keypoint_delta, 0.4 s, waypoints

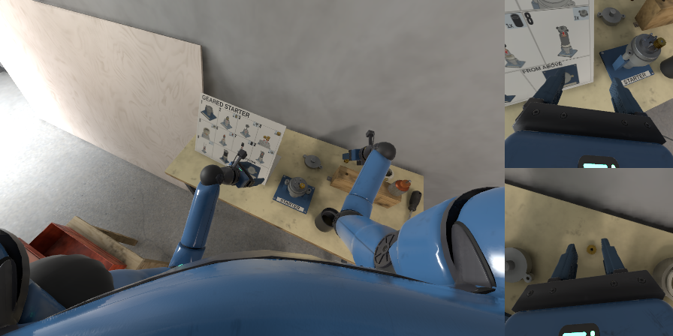R 481 739 507, -1 86 50, 100 0 3, 44. L 7 658 368, 60 67 43, 58 0 -81, 80. Base. Camera 790, 0 86 51, 100 0 0

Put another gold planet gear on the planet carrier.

R497529509511501505511501494 B500500500
